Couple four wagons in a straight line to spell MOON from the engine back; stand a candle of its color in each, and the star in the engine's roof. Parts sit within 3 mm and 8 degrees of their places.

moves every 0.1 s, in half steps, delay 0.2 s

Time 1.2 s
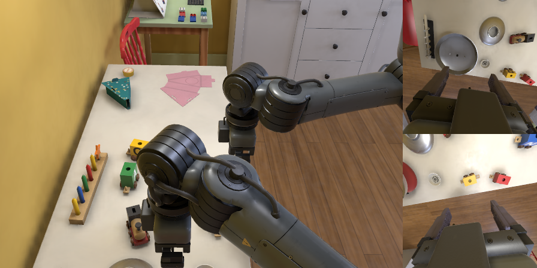C540 R524651397500600500500500600094e608598405 L493639334500600500500500600094e560602276

hold
B502498497
B506491488
B511482476
B516473464
B521464454
B526457444
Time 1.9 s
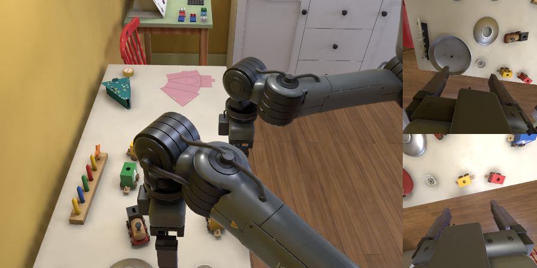C540 R525651408500600500507500600094e609598411 L489639347500600500507500600094e552602285

B529452437
B530448431
B531444427
B532443426
B533443426
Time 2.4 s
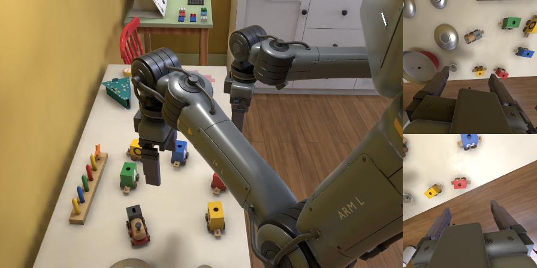C540 R533651450500600500531500595094e615598432 L484639399500600500531500595094e530602324

B532445428
B530447431
B527452437
B524459446
B520466455
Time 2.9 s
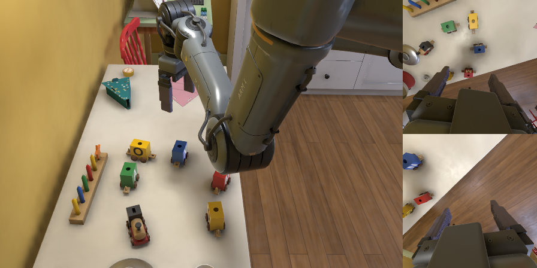C540 R551651489500600500553500585094e625598449 L491639452500600500553500585094e518602362

B516474465
B511482476
B506491488
hold
hold
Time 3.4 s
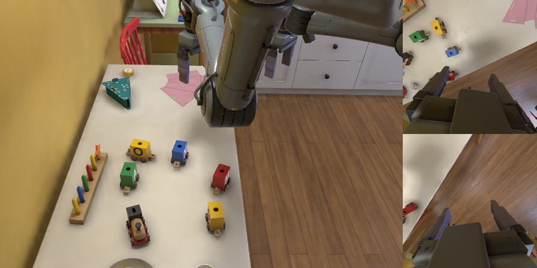C540 R566651508500600500565500576094e635598460 L502639480500600500565500576094e515602392

hold
hold
hold
hold
R500502500 L500502500
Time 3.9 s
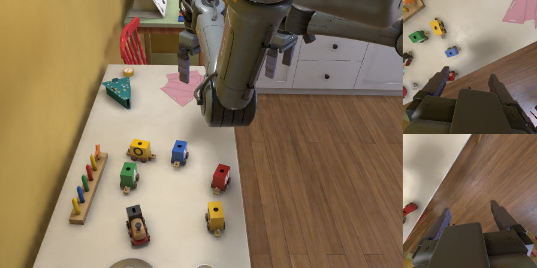C540 R566651508500600500565500576094e635598460 L501639480500600500565500576094e515602392

R500512500e500512500 L500512500e500512500
R500528500e502528500 L500528500e500528500
R500540500e500540500 L500542498e500540500
R500546500e497542495 L500546500e500542498
R500548500e495542493 L500546500e500542500
R500540500e502540502 L500538500e500540500
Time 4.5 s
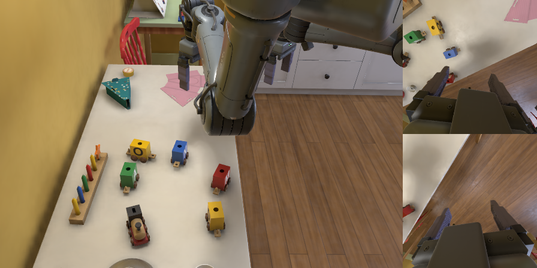C540 R566658508500600500565500576094e635604460 L501647480500600500565500576094e515607392

R500524498e508532510 L500524500e500534502
R500506500
hold
hold
hold
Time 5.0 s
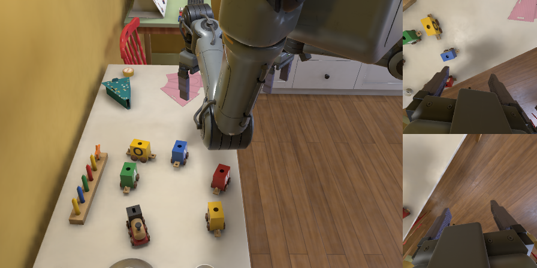C540 R566665508500600500565500576094e636613460 L501653480500600500565500576094e515616392

hold
L491508480500504500500
L479520456500508500460
L467532423500514500500
L455540397500518500500
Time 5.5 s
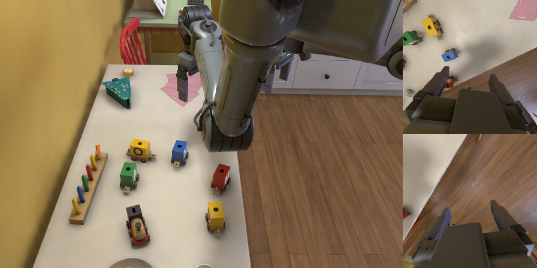C540 R566665508500600500565500576094e635612460 L499655475500600500567500574094e516617388

L448544381500520500500
L444544377500522500500
L444542377500522500500
L444544377498522502500
L444544377498522502500
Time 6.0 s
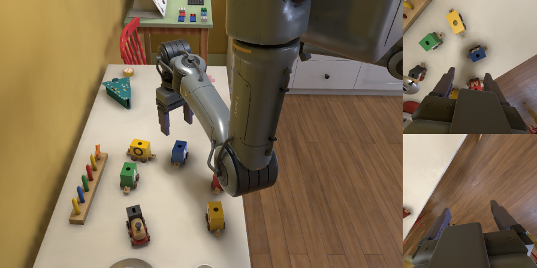C540 R566665508500600500565500576094e635613460 L485667444501600501580499560055e526619363

L444544377500522500500
L444544379500522500500
L445542383500522502500
L453538396500520502500
L464534417498516500500
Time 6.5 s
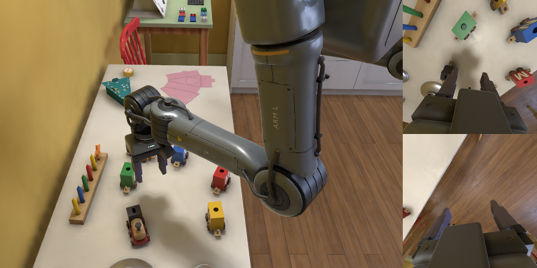C540 R566665508500600500565500576094e635612460 L470679410500600500591500541054e542616356

L476522449498508500500
L487510480500504502500
L495504493
hold
hold
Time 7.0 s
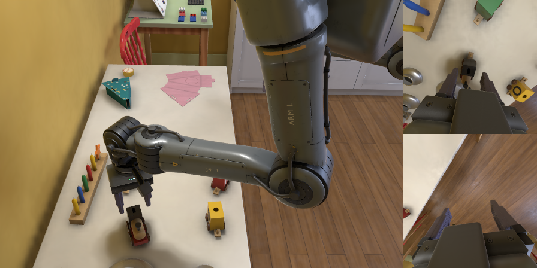C540 R566665508500600500565500576094e635612460 L464684397500600500594500534054e545616359

hold
L500508502
L500516502
L498524502
L500530500
L500530500
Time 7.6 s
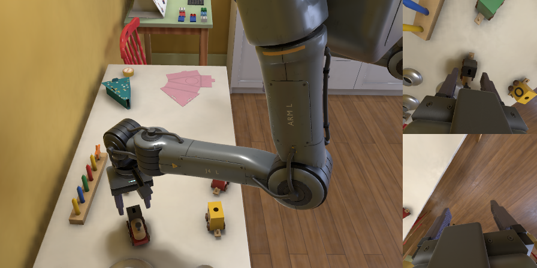C540 R566665508500600500565500576094e635612460 L464686397500600500594500534054e544616358

L500528500500500500481
L498518500
L500510500
L500504500
hold
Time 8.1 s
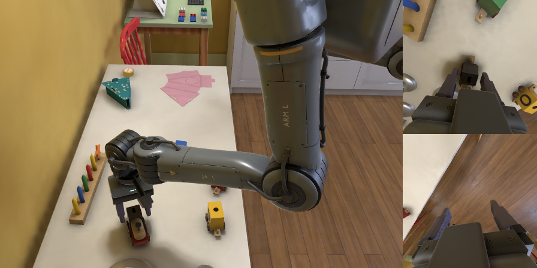C540 R566665508500600500565500576094e635612460 L464693397500600500594500534043e542616358

L500500500500500500493
hold
hold
hold
L500480500500500500492
L502460498
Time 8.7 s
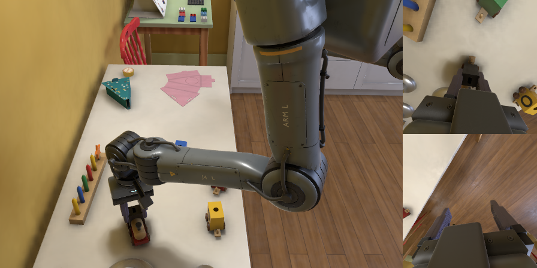C540 R566665508500600500565500576094e635612460 L464693397500600500594500534034e542616358

L516448493500502500500
L536444482500506500500
L562462468500510498500
L581486457500514498500
L581498457500512500500
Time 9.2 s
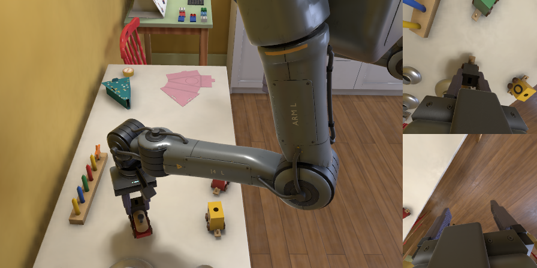C540 R566665508500600500565500576094e635612460 L469682394499600500595500531034e553613357

L569500463500510500500
L545502475500508500500
L522510488
L507532497
L502548500
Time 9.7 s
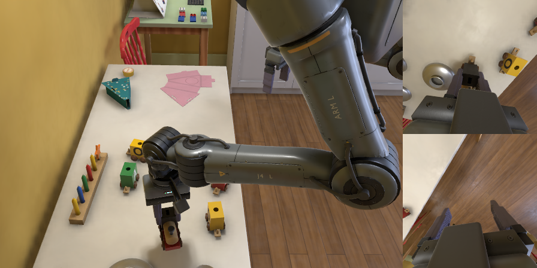C540 R566665508500600500565500576094e635612460 L487681385500600500598500521034e567604349

L500542500
L498526498
L500512500
hold
L500500500
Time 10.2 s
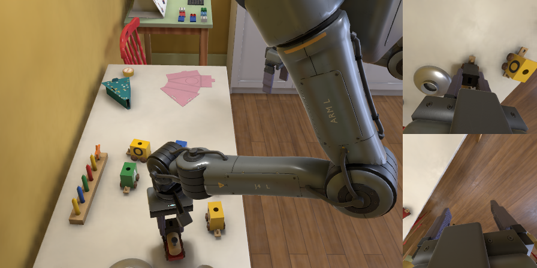C540 R566665508500600500565500576094e635612460 L487690384500600500598500521034e563605346

hold
hold
L500504500
L500508500
L500510500
L500512500500502500520
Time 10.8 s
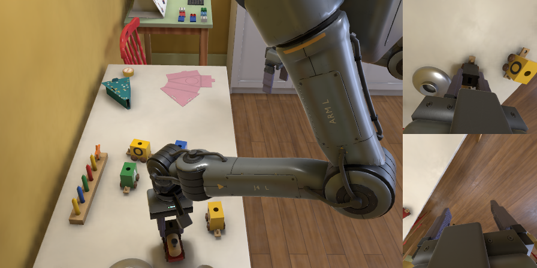C540 R566665508500600500565500576094e635612460 L487692384500600500598500522034e562606346

hold
L500502500
hold
hold
L500500500
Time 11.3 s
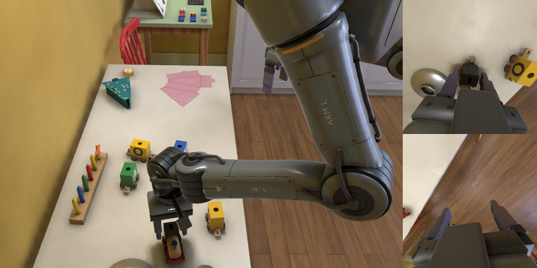C540 R566665508500600500565500576094e635612460 L487694385500600500598500521054e562606345

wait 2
L500482500
L500462500
L500452500
L502454502500496500500
L506472511500484500500
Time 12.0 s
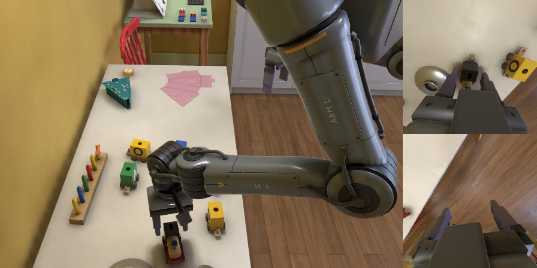C540 R566665508500600500565500576094e635612460 L487687385500600500598500521054e565605347

L515490521500468500500
L524498537500444500500
L534500551500424500500
L540500560500414500500
L542500562500408500500
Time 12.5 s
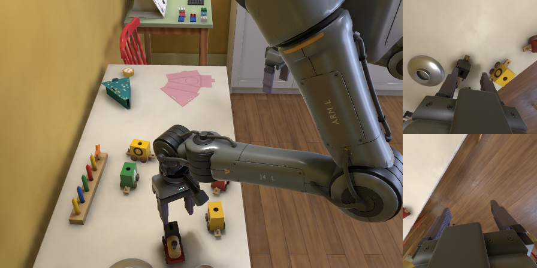C540 R566665508500600500565500576094e635612460 L492683393500600500581500558054e562604340

L542500564500406500500
L544500564500404500500
L544500562500404498500
L544500562500406498500
L544500564500406500500
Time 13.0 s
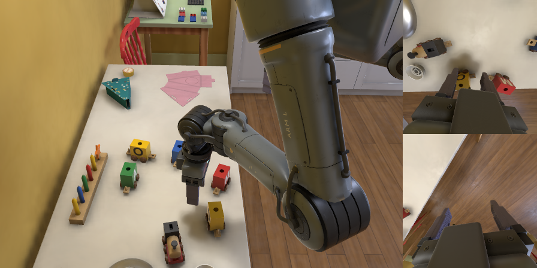C540 R566665508500600500565500576094e635612460 L504683410500600500506500600054e543609334

L542500564500404500500
L542500562500404500500
L544500562500410498500e462520556
L537502553500420500500e474512542
L530504540500436500500e492508533
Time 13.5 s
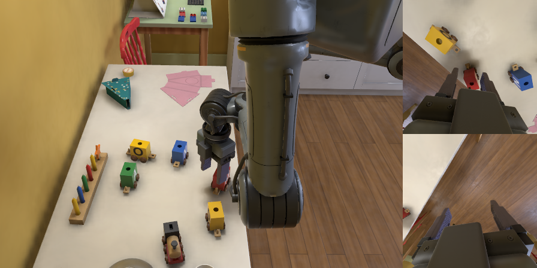C540 R566665508500600500565500576094e635612460 L515683425500600500432500573054e529616346

L518510527502458500500e519504522
L510516514500480498500e535500510
L506512503500492498500
L500504500
hold
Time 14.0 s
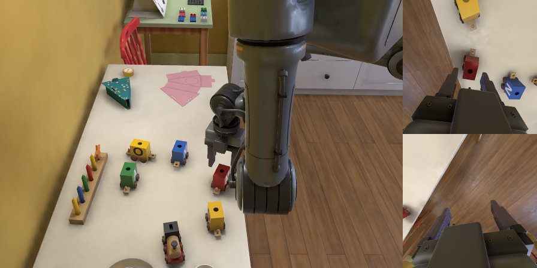C540 R566665508500600500565500576094e635612460 L520686434500600500407500537054e531617354

hold
L498506500
L498514500
L500522500
L500526500
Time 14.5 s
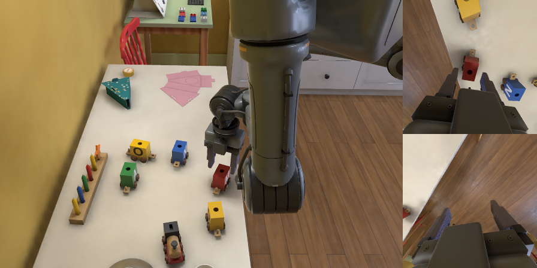C540 R566665508500600500565500576094e635612460 L520687433500600500407500537054e532617354

L498528500
L500524500500500502482
L500516500
L500508500
hold
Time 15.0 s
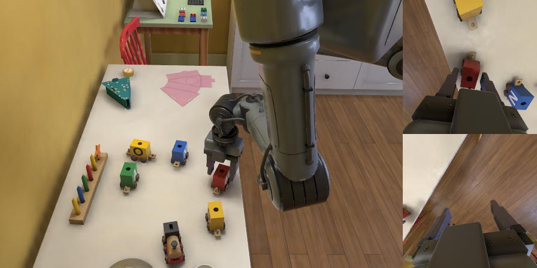C540 R566665508500600500565500576094e635612460 L520694433500600500407500538053e542616356

hold
L500500500500500500493
hold
hold
hold
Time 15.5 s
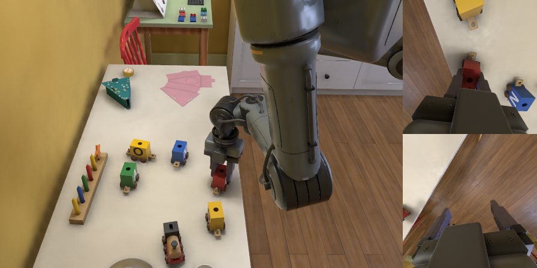C540 R566665508500600500565500576094e635612460 L520694433500600500407500537034e543616357

L491482492500516500494
L482458485500534500500
L468434474500556500500
L461422467500576498500
L456434460498588498500
L457456458498594500500
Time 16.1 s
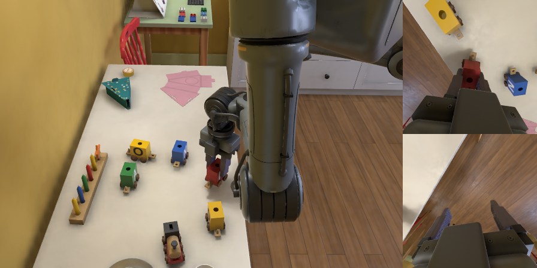C540 R566665508500600500565500576094e635612460 L514681428499600500430499571034e525616346

L454478460500596500500
L454492460500594500500
L454500460500594500500
L453502457500594500500
L453500457500594500500
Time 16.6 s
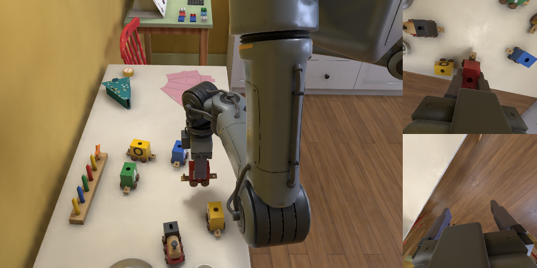C540 R566665508500600500565500576094e635612460 L503675418500600500503500600034e528612336

L452500459500596502500
L452500459500596502500
L454500460500592500500
L461500465500580500500
L468502472500564500500
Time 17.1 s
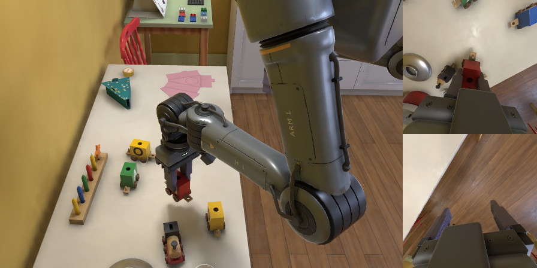C540 R566665508500600500565500576094e635612460 L490675406500600500580500560034e547609338

L479512482500540500500
L489528492500520500500
L496548497500508502500
L498560498
L500548498
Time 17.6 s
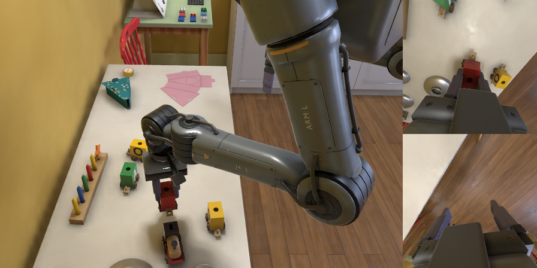C540 R566665508500600500565500576094e635612460 L483680401500600500598500521034e554610346

L502528500
L500512502
L500502500
hold
hold
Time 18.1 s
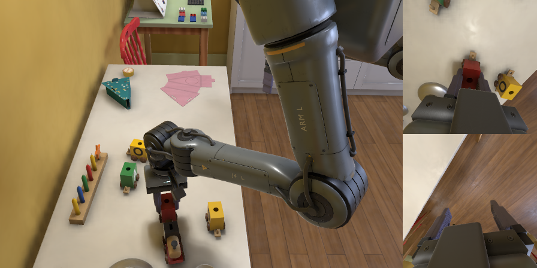C540 R566665508500600500565500576094e635612460 L483689401500600500598500521034e551610345

L500500500
L500504500
L500508500
L500510500
L500510500
L500512500
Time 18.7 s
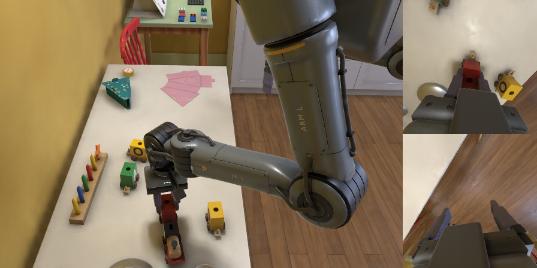C540 R566665508500600500565500576094e635612460 L484690401500600500598500521034e551610346

L500512500
L500510502
L500510502502500498520
L500508500
L500504500500500500500
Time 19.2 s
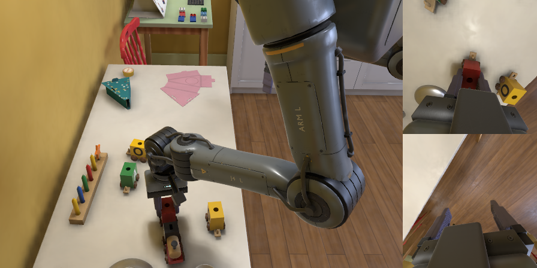C540 R566665508500600500565500576094e635612460 L484693401500600500598500521034e550611346

hold
hold
hold
hold
hold
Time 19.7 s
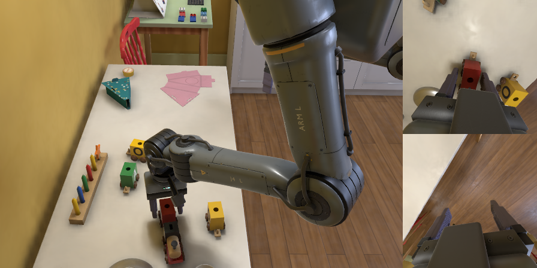C540 R566665508500600500565500576094e635612460 L483694401500600501598500521054e551611347

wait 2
Le493500491
Le485500483
Le479502480
Le477502480
Le475502481
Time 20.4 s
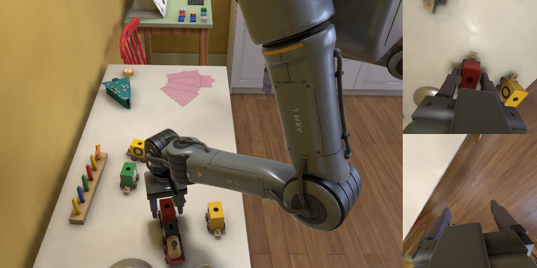C540 R566665508500600500565500576094e635612460 L483694401500600501598500521054e548611344

Le473502483
L500492500e480500488
L500476500
L500460500
L502450500
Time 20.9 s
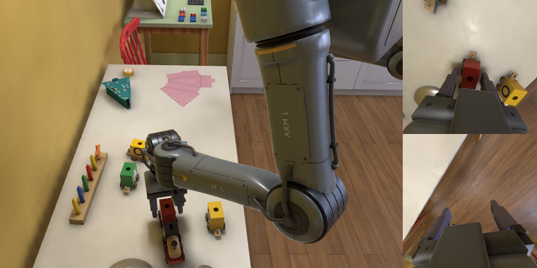C540 R566665508500600500565500576094e635612460 L483693401500600501598500521054e542611340

L504454501500494500500
L508474499498480500500
L514492498498460500500
L522498500500436500500
L529500499500416500500
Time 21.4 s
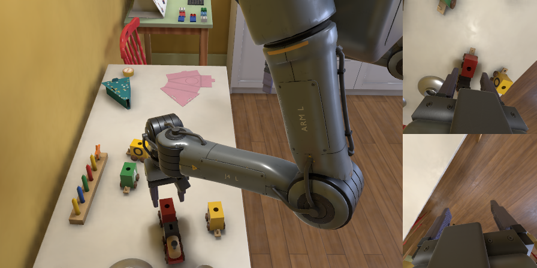C540 R566665508500600500565500576094e635612460 L485683401500600500593500536054e551610344

L533502498500406500500
L535502496500402500500
L535500498500402500500
L535500498500402500500
L535500498500400500500
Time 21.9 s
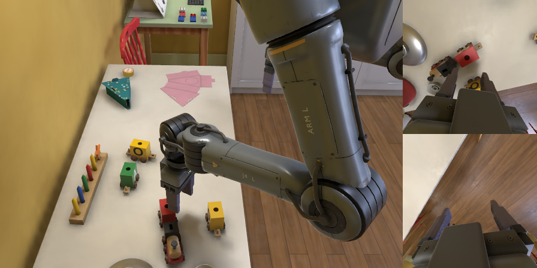C540 R566665508500600500565500576094e635612460 L494683400500600500531500595054e554606336

L533498498500400500500
L535500498500402500500e494492479
L535500498500402500500e493494483
L533500498500400500500e503496496
L535500498500400500500
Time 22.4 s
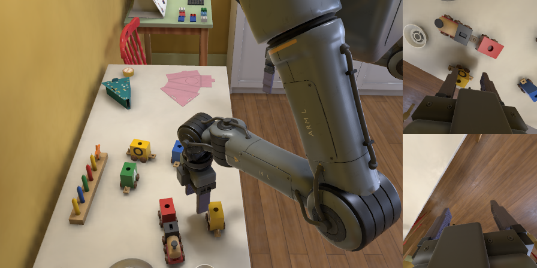C540 R566665508500600500565500576094e635613460 L504683400500600500441500581054e554603330

L537502498500402500500
L533502498500408500500
L527502499500422500500
L520508499498442500500
L513516498498466500500
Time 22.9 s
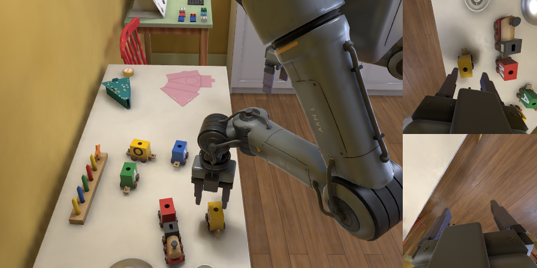C540 R566665508500600500565500576094e635612460 L512683399500600500401500512054e561602334

L504516499500484500500
L502510498
hold
hold
hold
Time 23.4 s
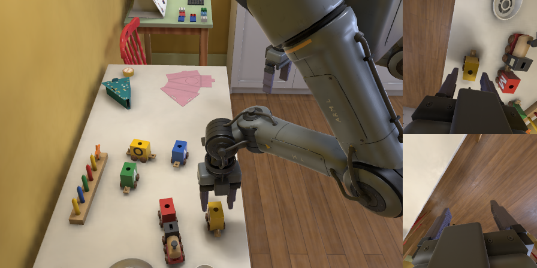C540 R566665508500600500565500576094e635612460 L515686399500600500401500488054e570600342

L500506502
L498514502
L498522500e510496514
L500528500e505498507
L500528500e502500502
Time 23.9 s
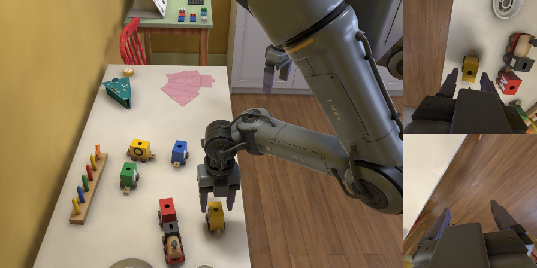C540 R566665508500600500565500576094e635612460 L514689399500600500401500489054e571599344

L500524500500500500482e500502502
L500516500e501502504
L500508500e503500505
Le502500502
hold
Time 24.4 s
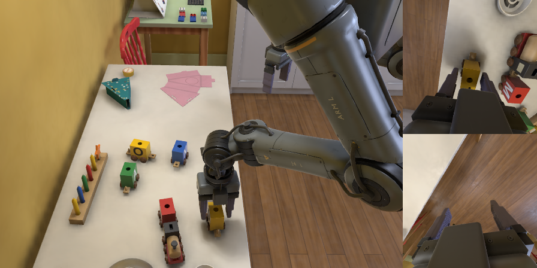C540 R566665508500600500565500576094e635612460 L514694399500600500401500489054e571600346

L500500500500500500489
hold
hold
hold
L493482503500516500494
L484458509500534500500
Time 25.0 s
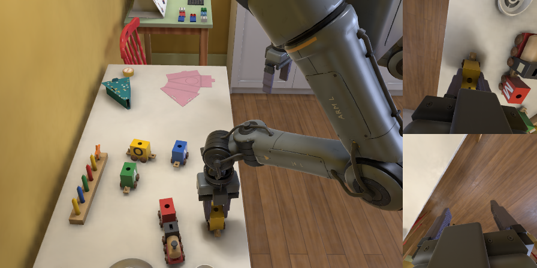C540 R566665508500600500565500576094e635612460 L514694399500600500401500489034e571600346

L473434516500558500500e395524415
L466420518500580500500e354524406
L462432520500592500500e375516438
L463456524500598498500e432510480
L465480526498600498500e482512511
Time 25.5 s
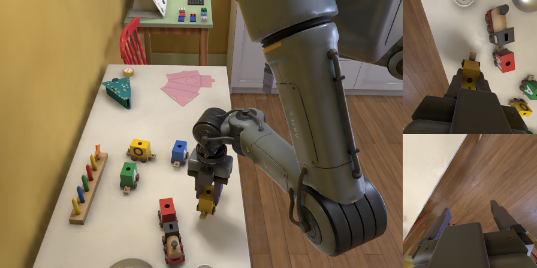C540 R566665508500600500565500576094e635612460 L508679402499600500408499539034e549604329

L463494524500600500500e505514527
L459498523500598500500e514516535
L461500526500598500500e512518539
L459500523500600500500
L461500524500600500500
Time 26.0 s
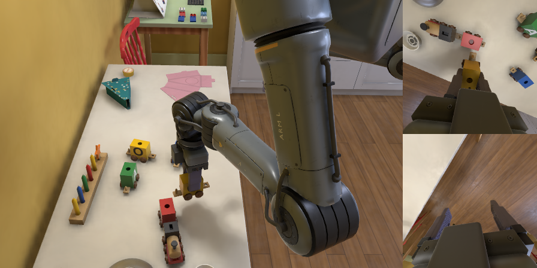C540 R566665508500600500565500576094e635612460 L496675410500600500487500599034e542609333

L461500524500598500500
L461500524500598500500
L461498526500598500500
L461498524500596500500
L466500518500584500500
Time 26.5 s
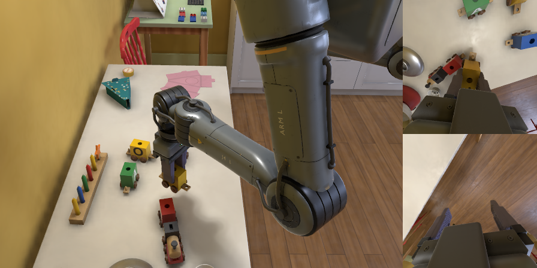C540 R566665508500600500565500576094e635612460 L486675417500600500573500568034e542614346

L475502516500566500500
L484514509500542500500
L491528505502520500500
L498548500500508500500
L500560500
